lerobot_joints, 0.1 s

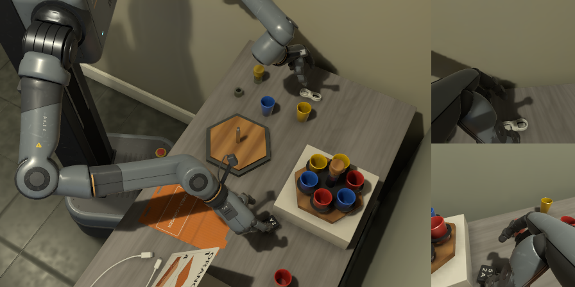R joints -10 60 -14 109 15 -47 113, 558 -435 124, 48 35 -80, 50 -86 -8, 40, tips 17 7 124, 27 85 126, 6 44 75, -13 40 66. L joints 64 21 -63 63 -155 88 -35, 679 37 123, 49 -19 -85, -18 -98 11, 35, tips 17 -11 124, 27 -81 125, 6 -44 75, -13 -40 66. Torso joints 752. Camera 517 -943 1307, -6 51 -86, 100 9 -2
{"right_j1.pos": -9.7, "right_j2.pos": 59.8, "right_j3.pos": -13.9, "right_j4.pos": 108.5, "right_j5.pos": 15.0, "right_j6.pos": -47.4, "right_j7.pos": 112.8, "right_grip.pos": 42, "right_thumb_x.pos": 16.9, "right_thumb_y.pos": 7.4, "right_thumb_z.pos": 123.8, "right_index_x.pos": 27.0, "right_index_y.pos": 84.9, "right_index_z.pos": 125.6, "right_middle_x.pos": 5.6, "right_middle_y.pos": 43.8, "right_middle_z.pos": 74.8, "right_ring_x.pos": -13.1, "right_ring_y.pos": 40.3, "right_ring_z.pos": 66.4, "left_j1.pos": 64.4, "left_j2.pos": 20.7, "left_j3.pos": -63.5, "left_j4.pos": 62.8, "left_j5.pos": -155.0, "left_j6.pos": 87.7, "left_j7.pos": -34.7, "left_grip.pos": 36, "left_thumb_x.pos": 17.2, "left_thumb_y.pos": -11.1, "left_thumb_z.pos": 123.8, "left_index_x.pos": 26.7, "left_index_y.pos": -81.2, "left_index_z.pos": 125.2, "left_middle_x.pos": 5.6, "left_middle_y.pos": -43.8, "left_middle_z.pos": 75.4, "left_ring_x.pos": -13.1, "left_ring_y.pos": -40.2, "left_ring_z.pos": 66.4, "t1.pos": 751.9}

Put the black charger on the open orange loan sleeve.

{"right_j1.pos": -9.9, "right_j2.pos": 60.3, "right_j3.pos": -13.5, "right_j4.pos": 109.1, "right_j5.pos": 15.4, "right_j6.pos": -47.7, "right_j7.pos": 112.8, "right_grip.pos": 42, "right_thumb_x.pos": 17.0, "right_thumb_y.pos": 7.1, "right_thumb_z.pos": 123.8, "right_index_x.pos": 27.5, "right_index_y.pos": 85.1, "right_index_z.pos": 125.6, "right_middle_x.pos": 5.6, "right_middle_y.pos": 43.8, "right_middle_z.pos": 75.0, "right_ring_x.pos": -13.1, "right_ring_y.pos": 40.3, "right_ring_z.pos": 66.5, "left_j1.pos": 64.7, "left_j2.pos": 21.0, "left_j3.pos": -63.4, "left_j4.pos": 63.4, "left_j5.pos": -154.8, "left_j6.pos": 88.1, "left_j7.pos": -34.7, "left_grip.pos": 36, "left_thumb_x.pos": 17.1, "left_thumb_y.pos": -11.0, "left_thumb_z.pos": 123.8, "left_index_x.pos": 26.7, "left_index_y.pos": -81.1, "left_index_z.pos": 124.4, "left_middle_x.pos": 5.6, "left_middle_y.pos": -44.0, "left_middle_z.pos": 75.7, "left_ring_x.pos": -13.1, "left_ring_y.pos": -40.2, "left_ring_z.pos": 66.3, "t1.pos": 729.1}
